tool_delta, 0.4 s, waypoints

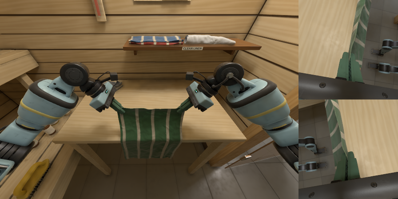R 136 325 294, -55 84 0, 0 0 100, 2. L -120 326 292, 54 84 0, 0 1 -100, 2. Base. Head 0 42. Camera 1262, 0 67 74, 100 0 0

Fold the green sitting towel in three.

R500506499500500500498 L501494499500500500498 E499500
